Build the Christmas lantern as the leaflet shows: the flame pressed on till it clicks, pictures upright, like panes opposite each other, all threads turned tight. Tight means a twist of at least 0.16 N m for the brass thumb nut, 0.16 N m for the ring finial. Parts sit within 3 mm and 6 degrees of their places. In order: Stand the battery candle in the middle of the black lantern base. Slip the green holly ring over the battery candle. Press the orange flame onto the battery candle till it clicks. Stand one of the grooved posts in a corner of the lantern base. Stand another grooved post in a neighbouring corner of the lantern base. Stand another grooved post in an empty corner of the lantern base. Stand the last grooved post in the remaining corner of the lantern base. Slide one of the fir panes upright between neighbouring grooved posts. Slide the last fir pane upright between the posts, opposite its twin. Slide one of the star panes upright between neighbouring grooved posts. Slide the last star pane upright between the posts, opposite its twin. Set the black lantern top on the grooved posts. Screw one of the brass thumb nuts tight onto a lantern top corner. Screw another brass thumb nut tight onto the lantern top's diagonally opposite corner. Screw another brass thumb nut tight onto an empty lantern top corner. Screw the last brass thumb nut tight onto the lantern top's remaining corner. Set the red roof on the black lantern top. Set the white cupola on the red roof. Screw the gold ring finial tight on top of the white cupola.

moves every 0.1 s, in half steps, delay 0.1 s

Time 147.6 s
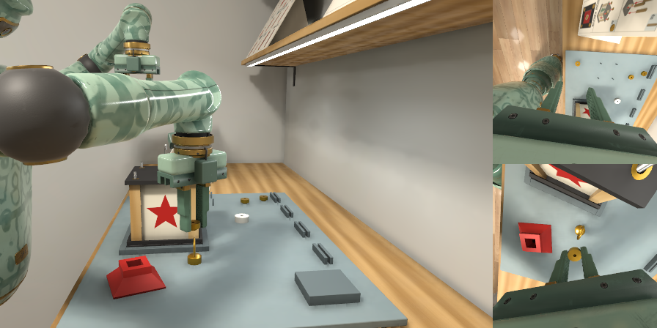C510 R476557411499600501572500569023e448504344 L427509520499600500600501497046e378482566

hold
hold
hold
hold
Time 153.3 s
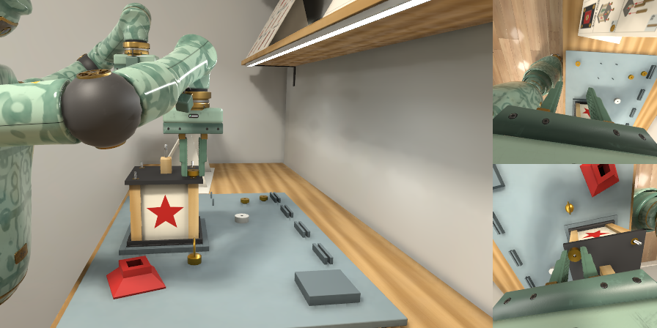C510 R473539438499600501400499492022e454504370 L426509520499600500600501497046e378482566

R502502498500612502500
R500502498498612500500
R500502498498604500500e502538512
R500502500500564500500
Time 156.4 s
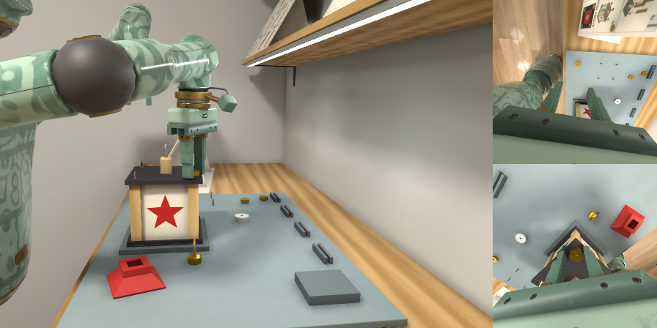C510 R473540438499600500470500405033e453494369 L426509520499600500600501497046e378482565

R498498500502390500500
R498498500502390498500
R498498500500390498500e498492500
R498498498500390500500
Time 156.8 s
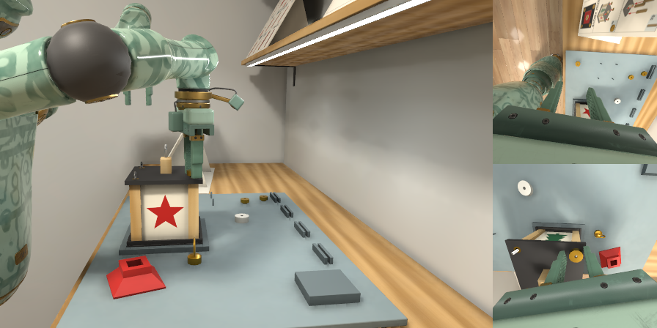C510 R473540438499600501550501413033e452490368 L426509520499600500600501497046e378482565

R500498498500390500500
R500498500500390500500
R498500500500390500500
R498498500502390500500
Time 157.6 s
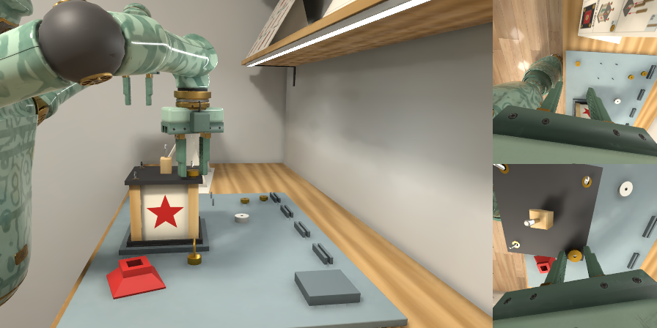C510 R473540437499600500581501558033e450484368 L426509520499600500600501497046e378482565

R500500500500398500500
R500498500500436500500
R498498500500478500467
R498500498500506500500
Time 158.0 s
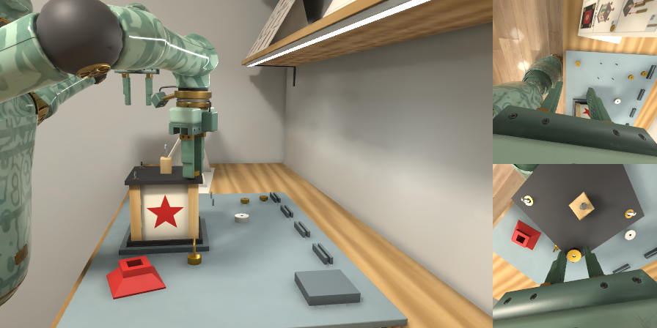C510 R473539438499600500526500597033e450482369 L426509520499600500600501497046e378482565

R500500500500526500500
R500500502500560500500
R500500502500592500500
R498500502500608500500
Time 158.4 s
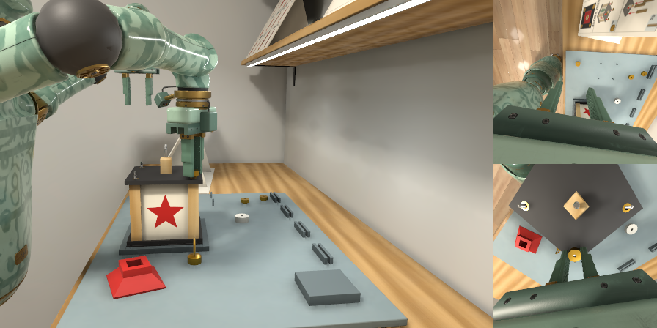C510 R472539437499600500546500589022e450483368 L426509520499600500600501497046e378482565

R498500502500612500500e507516497
R498500502500612500500
R498500502500612500500
R498500502500610500500
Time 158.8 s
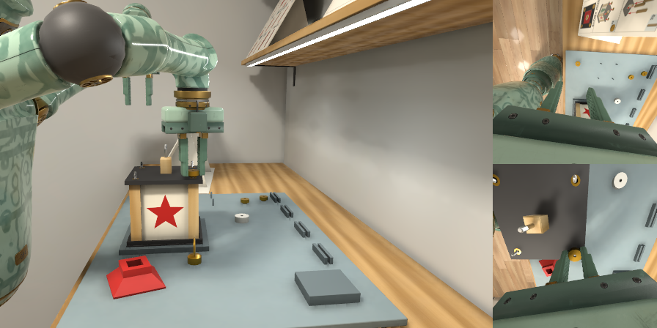C510 R472539437499600500596501527022e451485368 L426509520499600500600501497046e378482565

R498500502500612500500
R498500502500612502500
R499500504500610502500
R499500504500612500500
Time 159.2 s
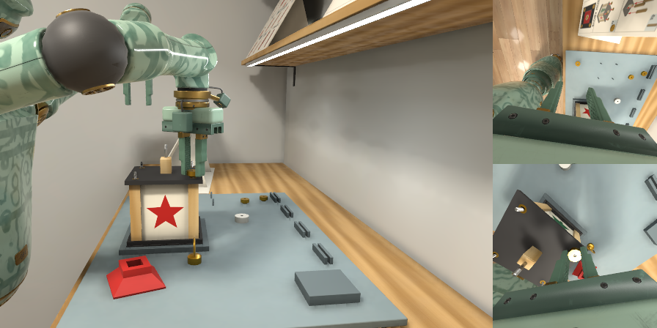C510 R473539437499600500585501447022e451488368 L426509520499600500600501497046e378482565

R500500502500612500500e506526499
R500500502500610500500
R500500502500610500500
R500500502500610500500
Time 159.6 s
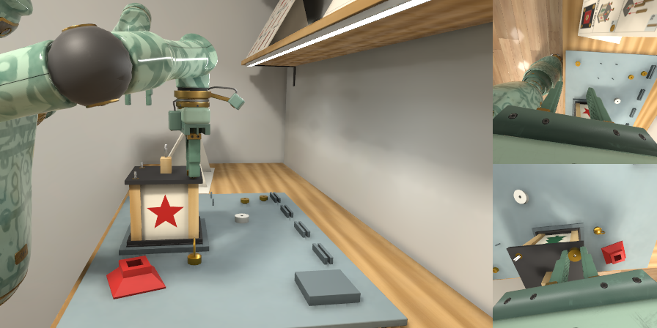C510 R473539438499600500518500402022e452492368 L426509520499600500600501497046e378482565

R500500502500612500500
R500500502500612500500
R500502502500612500500
R500502502500612502500
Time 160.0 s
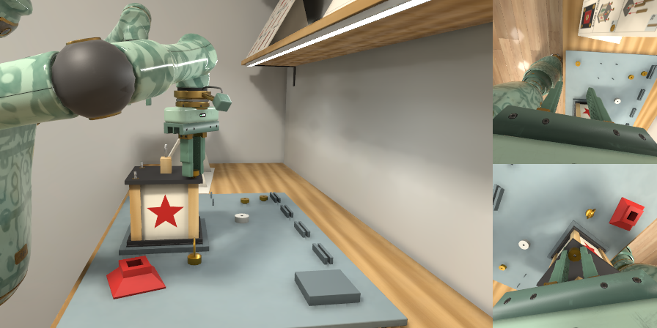C510 R473539438500600500439500421022e453495368 L426509520499600500600501497046e378482565

R500502502500610502500
R500500502500610500500
R500500502500612500500
R500500502500612500500
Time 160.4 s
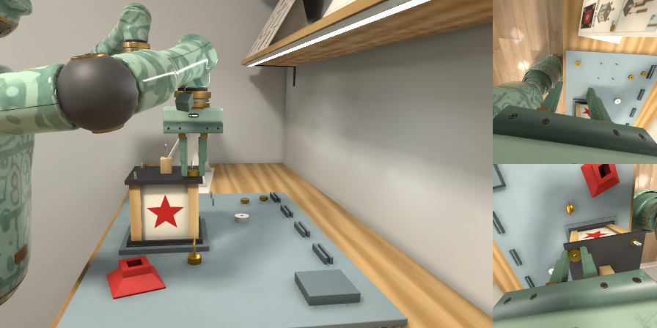C510 R473539437499600500400500491022e454499369 L426509520499600500600501497046e378482565

R500500500500608500500e503530507
R500500500500600500500
R500500500500592500500
R500500500500572500500e502536512
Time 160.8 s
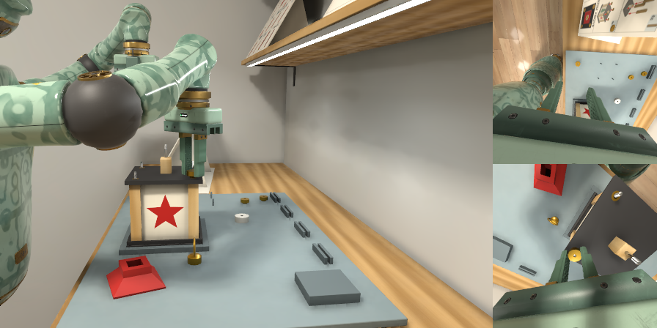C510 R473539437499600500424499565022e455505370 L426509520499600500600501497046e378482566

R500500502500536500500
R500500502
hold
hold
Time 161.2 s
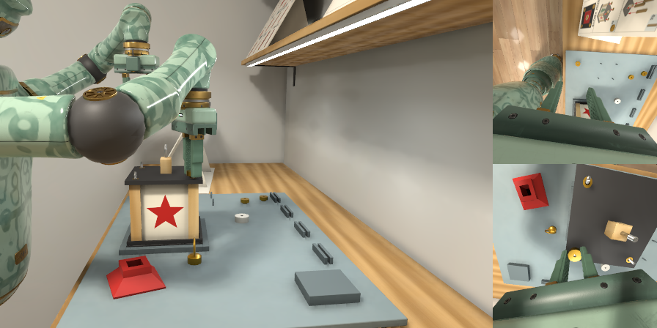C510 R473539437499600500449500586022e455509372 L426509520499600500600501497046e378482566

R500500502502490500511
R500500502502474500500
R500500500500440500500
R500500498500408500500
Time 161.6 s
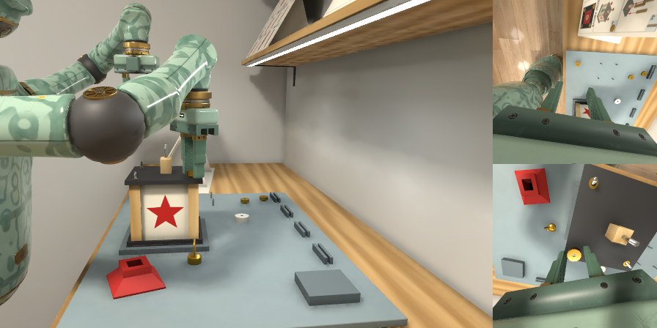C510 R473539438499600500442499581033e455509372 L426509520499600500600501497046e378482565

R500498500502392500500
R498498500502390500500
R498498500500390500500
R498498500500390500500
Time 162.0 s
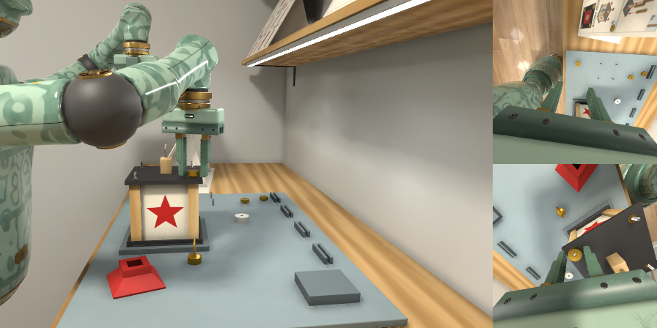C510 R473540438499600500400499509033e455504370 L426509520499600500600501497046e378482565

R500498500502392500500
R500498500502390500500
R498500500500390500500
R498498502500390498500
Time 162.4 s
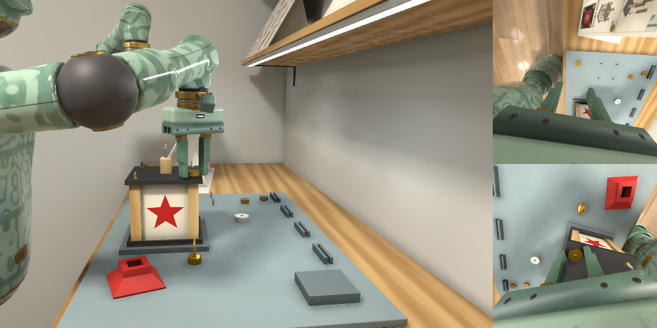C510 R473540438499600500426499432033e454498369 L426509520499600500600501497046e378482566

R500498502502390498500
R500498500502390500500
R498498498500390500500
R498500500500390500500
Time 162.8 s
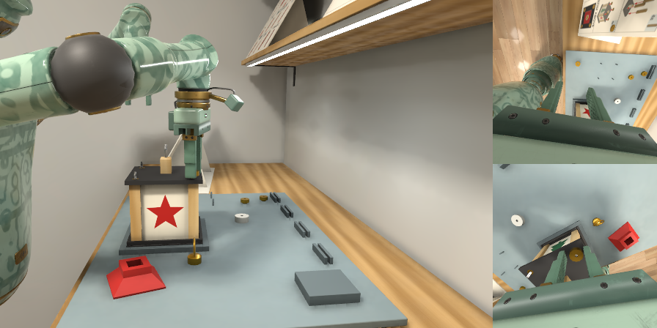C510 R473540438499600500500500400033e453493369 L426509520499600500600501497046e378482565

R498498500502390500500
R498498500502390500500
R498498498500390498500
R498500498500390498500
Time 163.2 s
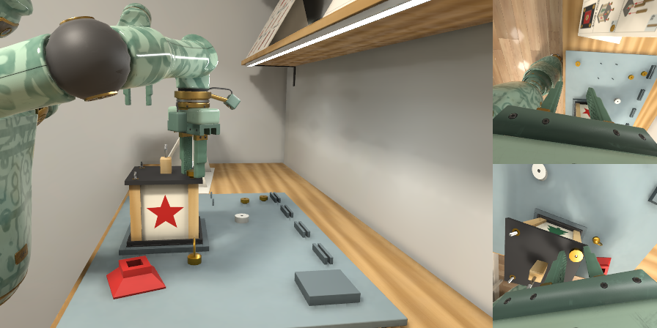C510 R472540438499600500574501433033e452489368 L426509520499600500600501497046e378482566

R498498500500390500500
R500498500500390500500
R500498500502390500500e498494500
R498500498500390500500
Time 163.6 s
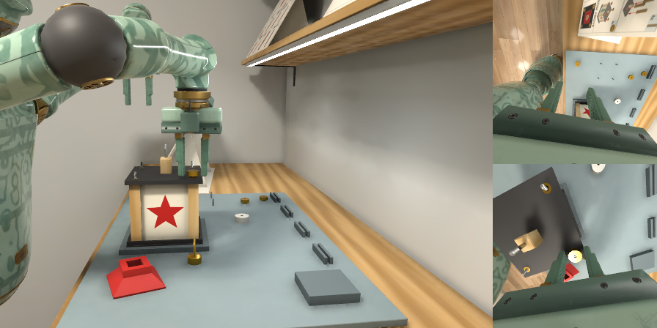C510 R472540438500600500600500499033e451486368 L426509520499600500600501497046e378482566

R500500498500390500500
R500498500500390500500
R500498500500390500500
R498500500500398500500
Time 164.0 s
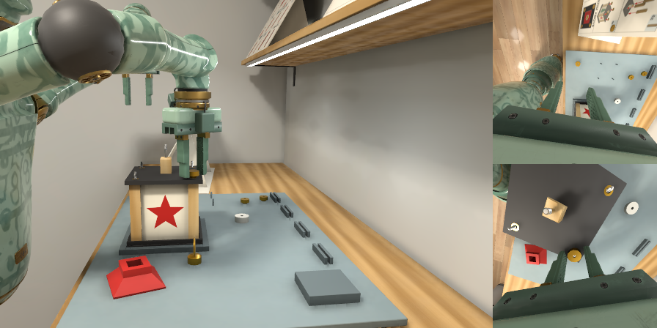C510 R473540438499600500560500580033e450484368 L426509520499600500600501497046e378482566

R498500500500436500500
R498498500500478500467
R500498500500506500500
R500498500500526500500
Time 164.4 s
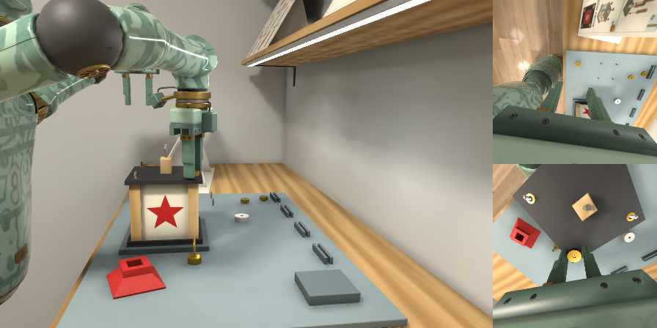C510 R472540438499600500525500597028e450483368 L426509520499600500600501497046e378482566

R500498500500560500500
R500498500500594500500
R500498500500610500500
R498498502500610500500e506516499
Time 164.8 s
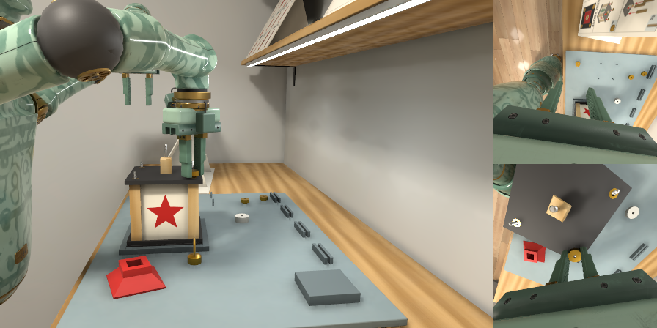C510 R472540438499600500570500571022e450483368 L426509520499600500600501497046e378482566

R498498502500610500500
R498498502500610500500
R498498502500610500500
R498498502500610502500
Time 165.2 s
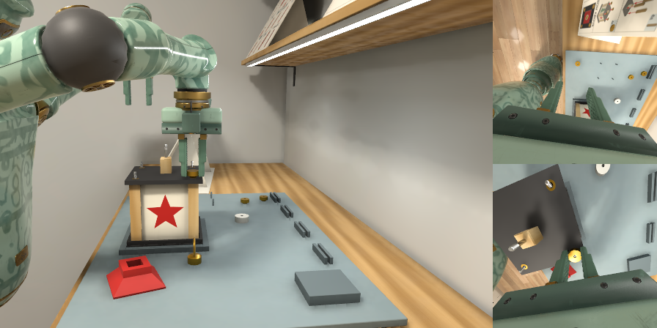C510 R472540438500600500600500496022e451486368 L426509520499600500600501497046e378483565

R498500502500610502500
R498500502500610500500
R498498502500610500500
R498500502502610500500e506524499
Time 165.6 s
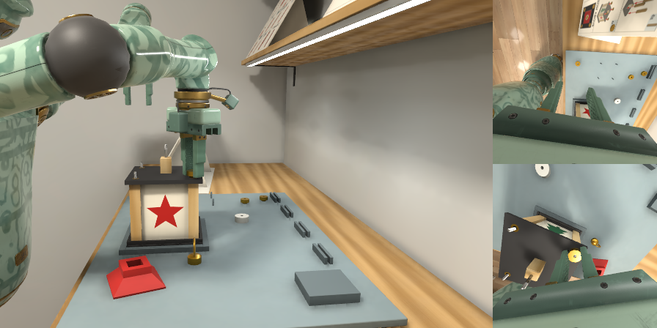C510 R473540438499600500564500423022e452489368 L426509520499600500600501497046e378483565

R498500502502610500500
R498500502502612500500
R498500502500610502500
R498498502500610502500
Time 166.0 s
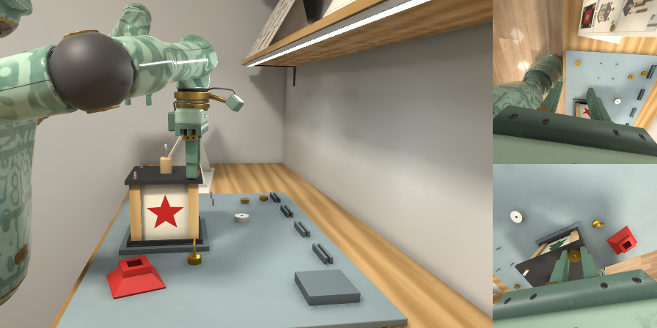C510 R473540438500600500497500400022e453493368 L426509520499600500600501497046e378482566

R498498502500610500500
R500500502500610500500
R500500502500610500500e505528507
R500500502500610500500
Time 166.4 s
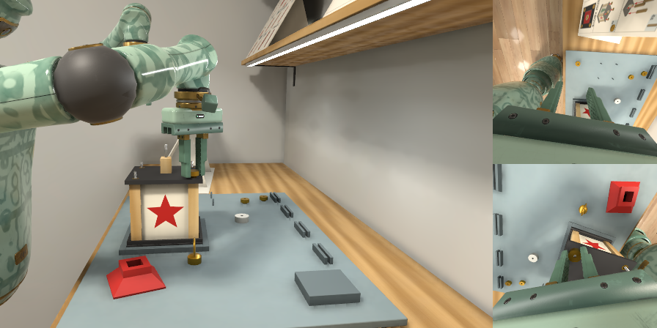C510 R473540438499600500418500443022e453496369 L426509520499600500600501497046e378482565

R500500502500610500500
R500500502500610500500
R500500502500610500500
R500500500500610500500
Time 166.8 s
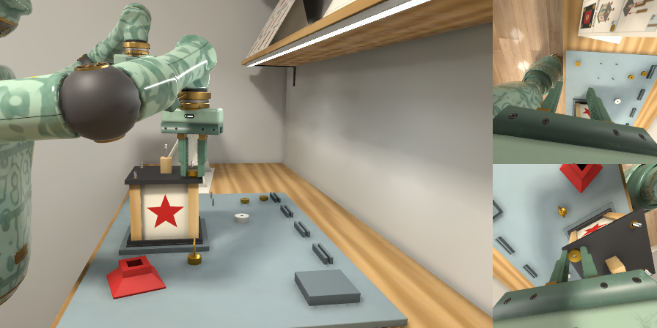C510 R473540438500600500403500523022e454502370 L426509520499600500600501497046e378482566

R500500500500604500500
R500500500500596500500e502532510
R500500500500568500500e502536512
R500500500502530500500
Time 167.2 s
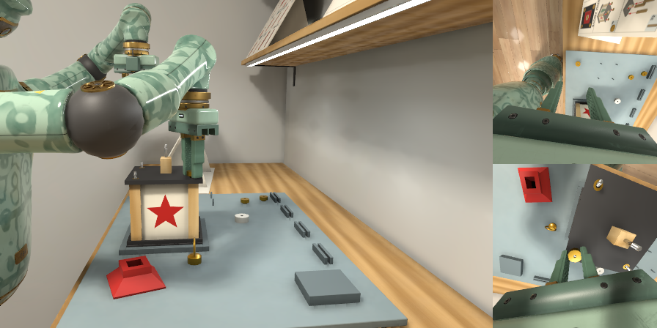C510 R473540437499600500443500582022e455507371 L426509520499600500600501497046e378482566

hold
hold
R500500502500490500511
R500500502500474500500
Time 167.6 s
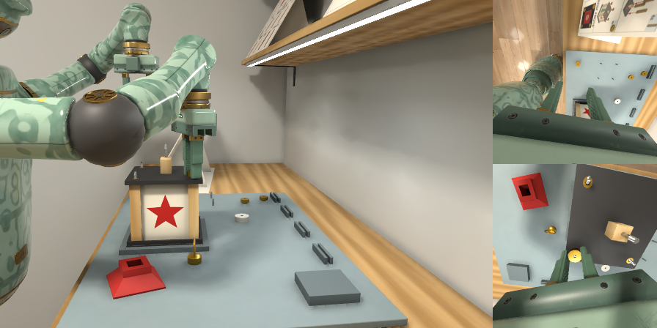C510 R473540437499600500449500586022e455510372 L426509520499600500600501497046e378482565

R500498500502440500500
R500498500502408500500e498470488
R498498500500392500500
R498498500500390500500
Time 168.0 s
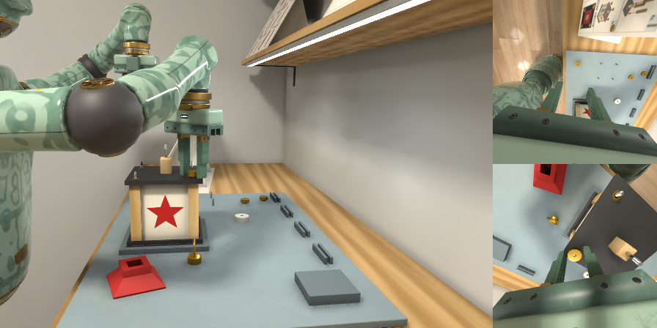C510 R473540438499600500413499548033e455506371 L426509520499600500600501497046e378482566

R500500500502392500500
R500498500502390500500
R498498500500388500500
R498498500500390498500
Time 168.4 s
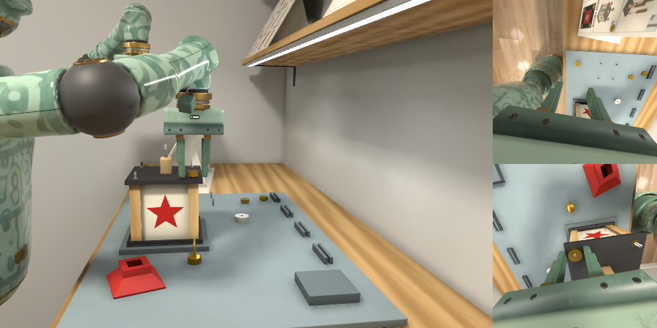C510 R473540438499600500405499468033e454500369 L426509520499600500600501497046e378482566

R500498500502392500500
R500498500502390500500
R500498500500390498500e498484502
R498500500500390498500
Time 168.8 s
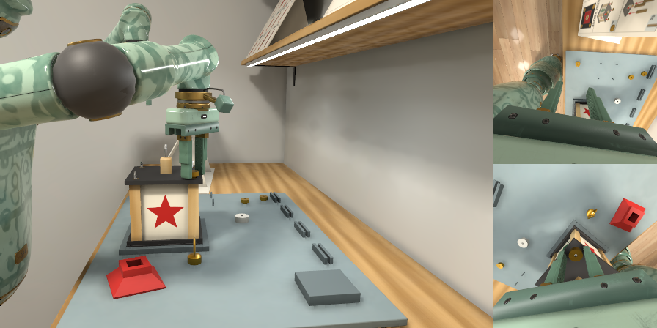C510 R473540438499600501460500408033e453495368 L426509520499600500600501497046e378482566

R498498500500390500500
R498498500500390500500
R498498500502390500500
R498500500502390500500
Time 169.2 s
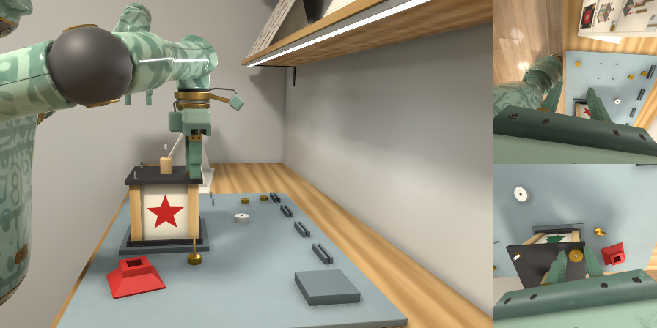C510 R473540438499600500531500405033e452491368 L426509520499600500600501497046e378482565

R500498500500390498500
R498498500500388498500
R498498500500390500500
R498500498500390500500
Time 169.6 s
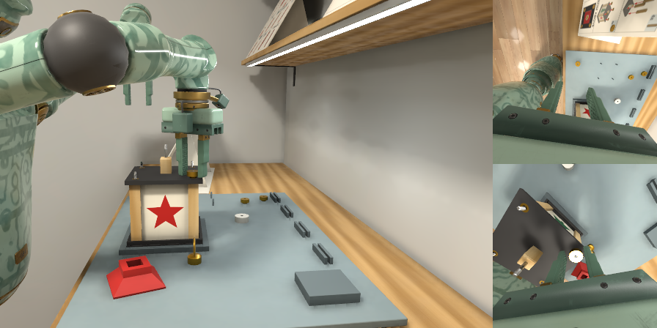C510 R472540438499600500595501469033e451488368 L426509520499600500600501497046e378482565

R500498498500390500500e497494495
R500498498500390500500
R500500500500390500500
R498500500500390500500
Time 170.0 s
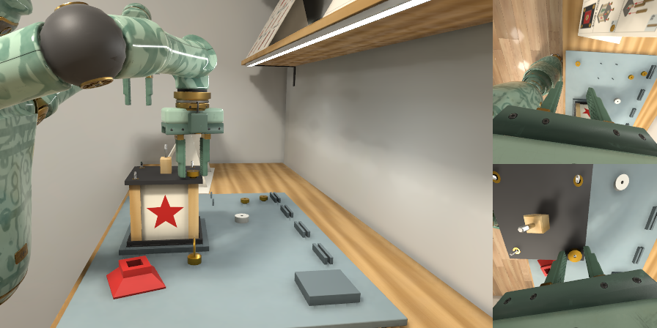C510 R472540438499600500587500549033e451486368 L426509520499600500600501497046e378482566

R498498500500390500500
R500498498500398500500
R500500498500436500500
R500498500500478500467
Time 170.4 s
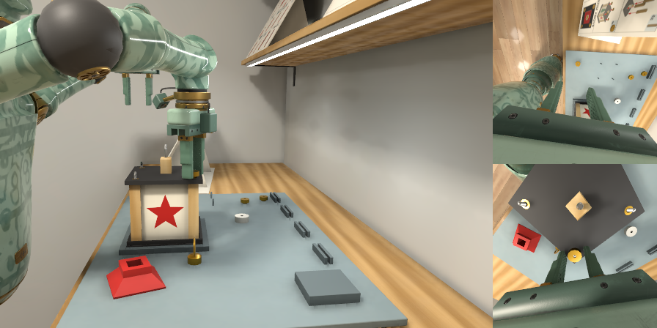C510 R472540437499600500529500596033e450483368 L426509520499600500600501497046e378482566

R498498500500506500500
R498498500500524500500
R498498502500560500500
R498498502500594500500
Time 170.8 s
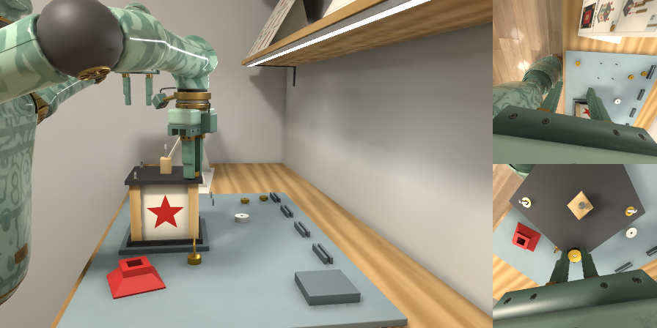C510 R472540437499600500538500592022e450483368 L426509520499600500600501497046e378482566

R498498502500608500500
R498498502500610500500
R498500502500610500500e504516499
R498500502502610500500
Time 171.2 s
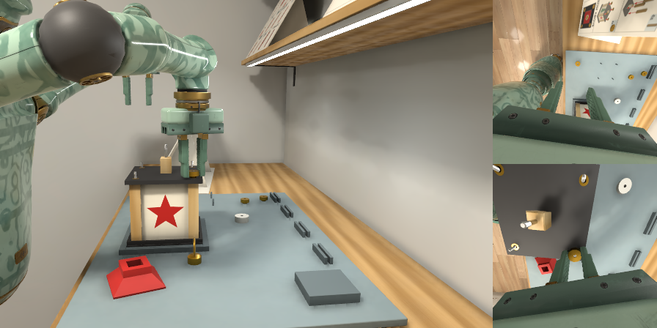C510 R472540438500600500593501537022e450485368 L426509520499600500600501497046e378482566

R498500502502610500500
R498498502500610502500
R497498504500610502500
R497498504500610500500
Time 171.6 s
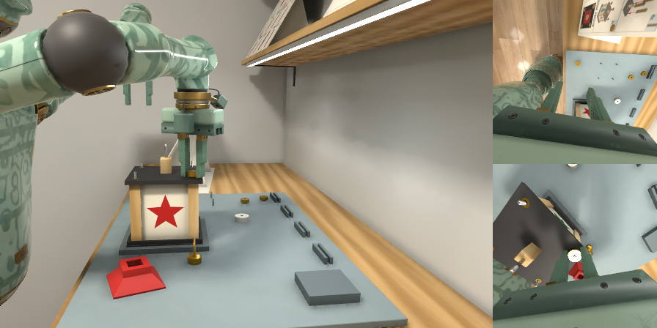C510 R472540438499600500590501456022e451488368 L426509520499600500600501497046e378482565

R498500502502610500500e506522499
R500500502502610500500
R500500502500612500500
R500500502500612500500
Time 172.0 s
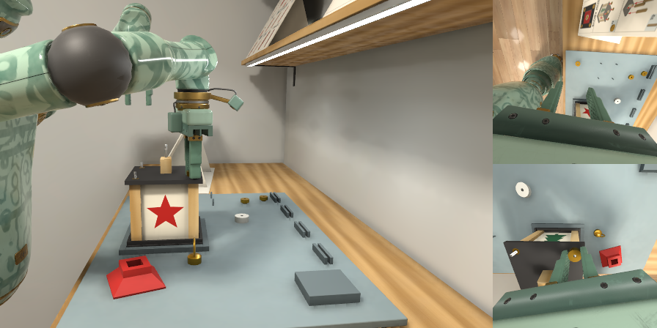C510 R472540438499600500528500404022e452491368 L426509520499600500600501497046e378482566

R500500502500610500500
R500500502500610500500
R500500502500610500500e505526505
R500500502500610500500
